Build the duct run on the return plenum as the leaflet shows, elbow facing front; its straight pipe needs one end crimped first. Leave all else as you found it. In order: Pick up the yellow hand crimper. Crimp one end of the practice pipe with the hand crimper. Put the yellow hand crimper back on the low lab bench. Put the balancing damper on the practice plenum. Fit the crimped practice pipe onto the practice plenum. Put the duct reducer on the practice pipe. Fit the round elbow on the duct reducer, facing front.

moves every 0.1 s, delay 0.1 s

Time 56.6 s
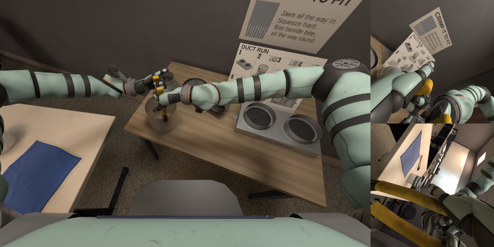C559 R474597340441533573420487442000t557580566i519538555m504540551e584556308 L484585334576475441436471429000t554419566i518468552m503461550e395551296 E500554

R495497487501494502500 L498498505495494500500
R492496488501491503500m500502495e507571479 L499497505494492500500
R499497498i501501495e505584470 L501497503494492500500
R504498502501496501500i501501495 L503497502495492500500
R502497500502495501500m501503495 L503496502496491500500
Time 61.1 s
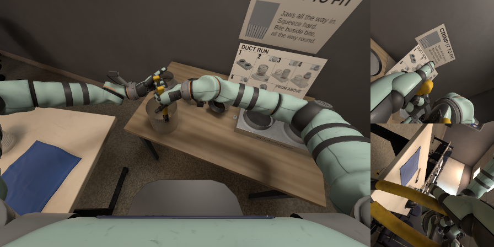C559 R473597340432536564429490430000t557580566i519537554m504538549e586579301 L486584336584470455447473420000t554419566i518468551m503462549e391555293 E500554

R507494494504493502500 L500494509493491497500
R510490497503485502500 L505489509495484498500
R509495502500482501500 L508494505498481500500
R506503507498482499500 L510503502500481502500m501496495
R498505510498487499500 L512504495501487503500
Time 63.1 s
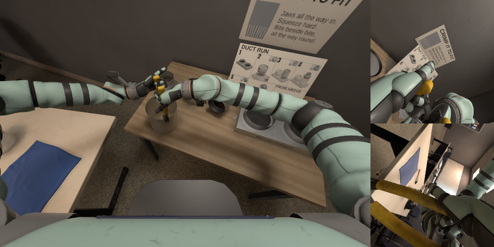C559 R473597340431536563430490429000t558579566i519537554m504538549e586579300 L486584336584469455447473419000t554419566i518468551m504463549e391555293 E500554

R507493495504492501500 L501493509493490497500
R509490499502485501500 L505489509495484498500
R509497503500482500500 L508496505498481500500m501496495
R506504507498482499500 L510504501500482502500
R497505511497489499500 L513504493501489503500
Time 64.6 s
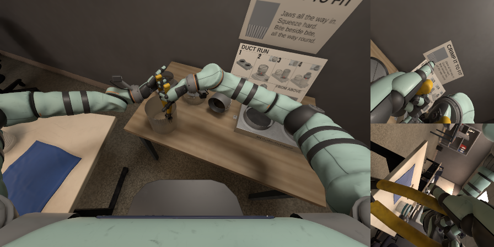C559 R475597340421536550444491418000t558579566i519537553m504538548e583583300 L488585339591471471464473411000t554419566i518468551m504463548e388561289 E500554

R489499504499516499500 L500496483496514498500
R493498504499510499500 L502497488496508498500
R497498502499503500500 L504497494495501498500
R501498498502499501500 L502497500494498498500
R504497493504498502500 L499497506492497497500
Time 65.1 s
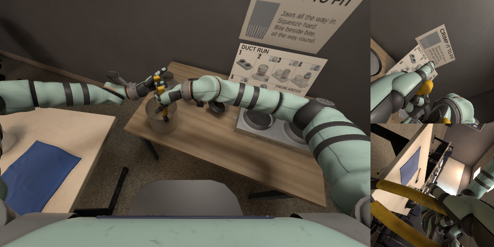C559 R473597339432536564429490430000t558580566i519537553m504538548e586578301 L486584336584469455447472420000t554419566i518468551m504463549e392555293 E500554

R508493495504492501500 L501493510493490497500
R511490500502485501500 L506490510496483498500
R509496505500481501500 L509496506498481500500
R505504508498482500500 L510504501500482502500
R497504511497489499500 L512504493501488503500e497521491
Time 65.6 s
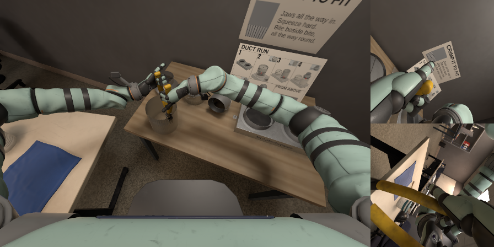C559 R477596339419534548446492416000t557579566i519537554m504538548e586583299 L488583342591465476465470411000t554419566i518468551m504463549e389560291 E500554

R490501513498496498500 L513500487501495503500e499513495
R492499509 L511498488
R493498508500500500500 L512497488
R493498508500500500500
L510497491497498498500
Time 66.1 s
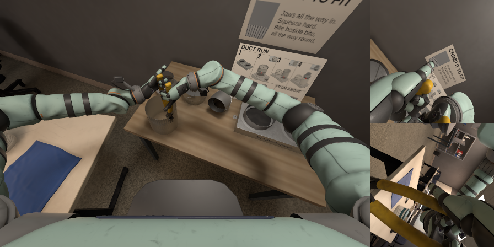C559 R476597341417536542452490413000t558579565i519537553m504538548e581582301 L489584341593471479471473408000t554419566i518468551m504463548e388563289 E500554

hold
hold
R491499506499506498500 L508497488496503497500
R489499504499514498500 L504497484496511497500
R488499504498516499500 L502497482496514497500
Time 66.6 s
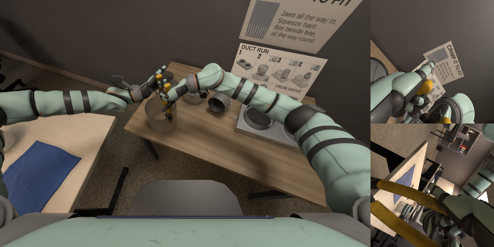C559 R476597341421536549444491417000t558579565i519537553m504538548e583583300 L488584339591471472464473411000t554419566i518468551m504463548e389561290 E500554

R489499504498515499500 L501496483496514498500
R493498504499510499500 L502497487496508499500
R497498503500503500500 L503497493496501498500
R501498498502500501500 L502497500494498497500
R504497494504498501500 L500497506492496497500
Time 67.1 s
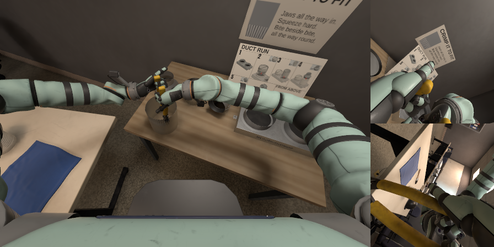C559 R474597340431535564430491429000t558579566i519537553m504538548e586579301 L486584336584469456447473419000t554419566i518468551m504463548e392554294 E500554

R508493496503492501500 L501493510493490497500
R510490500502485501500 L505490509495484498500
R509497504500482500500 L508496506498481501500
R505504508498483500500 L510503502501482502500
R497504511497489499500 L512503493501489503500
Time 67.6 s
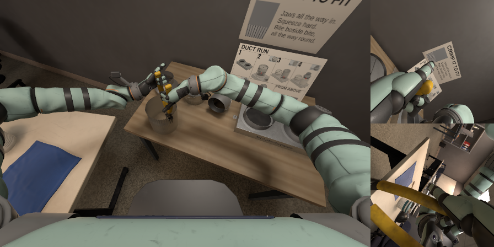C559 R477596340419534549446492416000t557579566i519537554m504538548e586582299 L488583342591465477466470411000t554419566i518468551m504463548e390559291 E500554

R490501513497496498500 L513500486501496503500
R491499508 L510498488
Ri501501495
hold
L510497491497497498500
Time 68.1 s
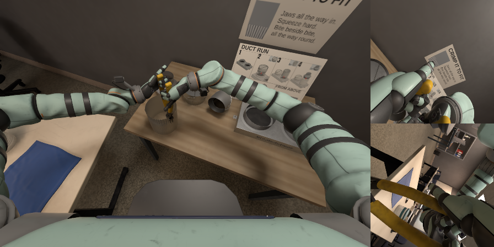C559 R476597341417537542451490413000t558579566i519537553m504538548e582582301 L490584341593471479471473408000t554419566i518468551m504463548e389563289 E500554

R493499509 L511497491497497498500
hold
hold
R491499507499505499500 L507497489496503497500
R489499505499512499500 L504497485496510497500
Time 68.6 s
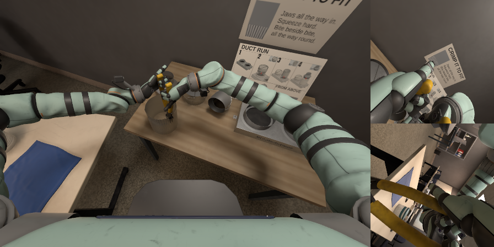C559 R477597341418536544450491414000t558579566i519537553m504538548e582582301 L489584340593471477469473409000t554419566i518468551m504463548e389562289 E500554

R489500504499515499500 L502497483496512498500
R490499504499514499500 L502497483496512498500
R493499504499509499500 L503497488496507498500
R497499503 L503498494
R501498499501500501500 L501498501494498497500
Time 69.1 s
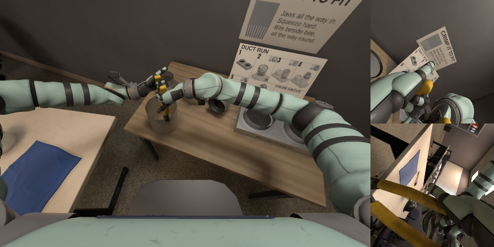C559 R474597340430536562432490428000t558579566i519537553m504538548e586580300 L487584337585470457450473418000t554419566i518468551m504463548e392555293 E500554

R504497494504498502500 L499497506492496496500
R507493495504492502500 L501493509493490497500
R509490500502486501500 L505490509496485499500
R508497505500484500500 L507496505498483500500
R504504508498485499500 L509503501500484502500
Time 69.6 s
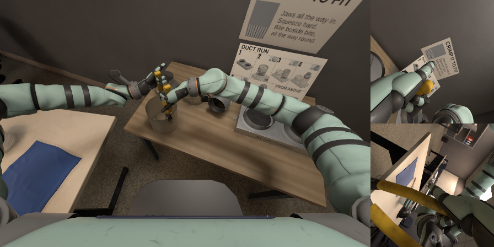C559 R477595339422533553442493419000t557579566i519536553m504538548e587582299 L487582342589464472461470413000t554419566i518468551m504463548e391557292 E500554

R496504511497490499500 L511504493501490503500
R490501512497496498500 L513500486502496503500
R492499508 L510498488
R494499508
hold
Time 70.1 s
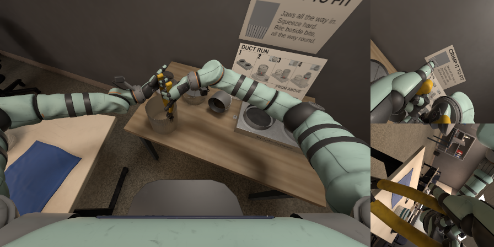C559 R477597342417537542452490413000t558579565i519537553m504538548e582581301 L490584341593471479471473408000t554419566i519468551m504463548e389564289 E500554

hold
hold
hold
R491499506499506499500 L507497488496504497500
R489500504499514499500 L503497485496511497500
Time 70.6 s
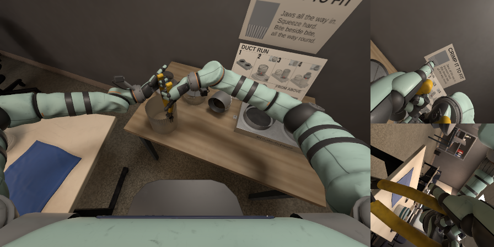C559 R477597341418536544450491414000t558579565i519537553m504538548e582582301 L490584341593471477469473409000t554419566i519468551m504463548e389563289 E500554

R488500504499516499500 L501497483496513498500
R489499504499515499500 L501497483496513498500
R493499504499509500500 L502497488497508498500
R497499503500503500500 L503498494496502498500
R501499498502500501500 L502498500494498498500
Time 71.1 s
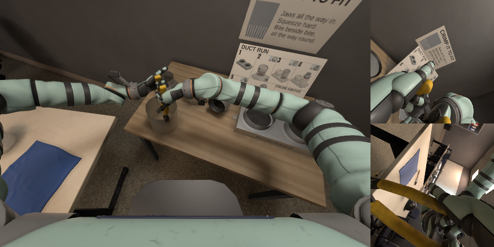C559 R474597340431536562431490429000t558579566i519537553m504538548e586579301 L487584337585470456448473419000t554419566i518468551m504463548e392555294 E500554

R504498493504498502500 L499497506492496497500
R507493495504492502500 L500493509493490497500
R509490500503486501500 L504490509496484498500
R508497504500483500500 L507496505498482500500
R504504508498483499500 L509503501500483502500
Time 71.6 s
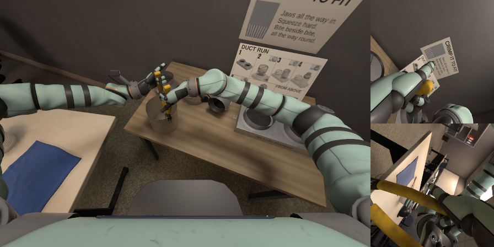C559 R477595339422533554441493419000t558579566i519536553m504538548e587582299 L487582342589464471460470413000t554419566i518468551m504463548e391557292 E500554

R497504511497489499500 L512503493501489503500
R490501512497496498500 L513500487501496503500
R492499508 L510498488500499502500
R494499508
hold
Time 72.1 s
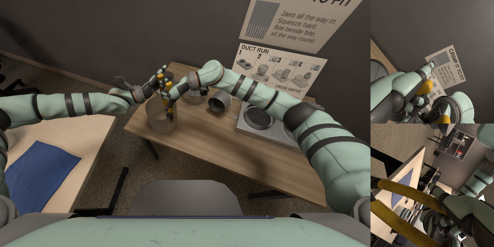C559 R477597341417537542452490413000t558579565i519537553m504538548e582581301 L490584341593471479471473408000t554419566i518468551m504463548e389563289 E500554

hold
hold
hold
R491499506499507499500 L507497488497504497500
R489499504499514499500 L503497485496511497500
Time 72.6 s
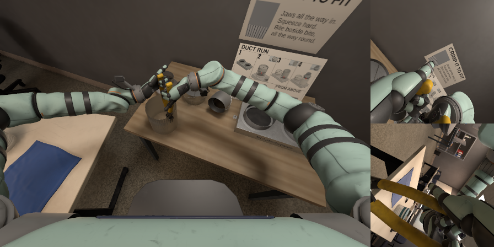C559 R477597341418536544450491414000t558579565i519537553m504538548e582582301 L490584341593471477469473409000t554419566i518468551m504463548e389562289 E500554

R488500503499516499500 L501497483496514498500
R489499504499516499500 L501497482496513498500
R493499503499510500500 L502497487496508498500
R497498503500503500500 L503498494
R501498498502500500500 L501498501494498498500
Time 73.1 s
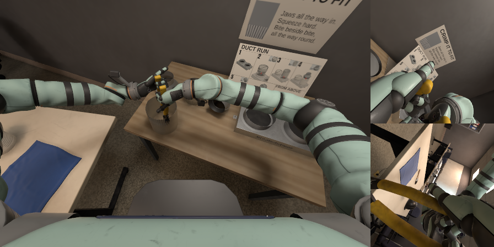C559 R474597340431536563430490429000t558579566i519536553m504538548e586578301 L487584336584470456448473419000t554419566i518468551m504463548e392554294 E500554

R504497494504498502500 L499497507492496497500
R507493495504492501500 L500493509493490496500
R509490499503485500500 L504489508496484497500
R508496504501482499500 L507496505499481500500
R504505508498483499500 L509504501501482502500e494523489
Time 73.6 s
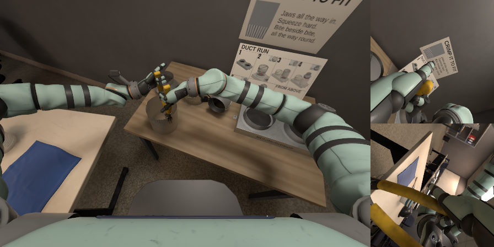C559 R477595339423533554441494419000t558579566i519536553m504537548e587581299 L487582342589464471460471413000t554419566i518468551m504463548e391557292 E500554

R496505511497489499500 L511504493501489503500
R490501512497496498500 L513500486501496503500
R492499508 L510498488
hold
R494499508
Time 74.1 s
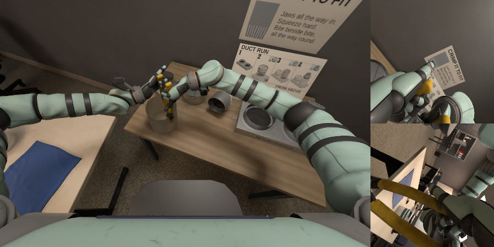C559 R477598341417537542452491413000t558579565i519536553m504538548e582581301 L490584341593470479471474408000t554419566i518468551m504463548e389563289 E500554

hold
hold
hold
R491499506499506499500 L507497488497503497500
R489499504499513499500 L503497484497510497500
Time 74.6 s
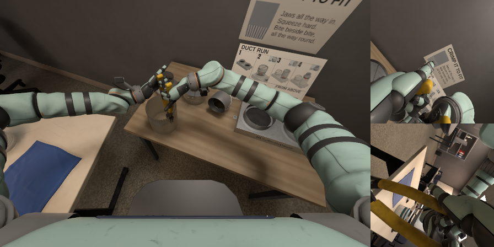C559 R477597341418536544450492414000t558579565i519537553m504538548e582581301 L489585341593470477469474408000t554419566i518468551m504463548e389562290 E500554

R488499504499516499500 L502497483496514498500
R489499504499515499500 L501497483496514498500
R493499504499509499500e496494504 L503497488496508498500
R498498503500503500500e497500501 L504497494
R501498498502500501500e500504498 L502498500494498498500
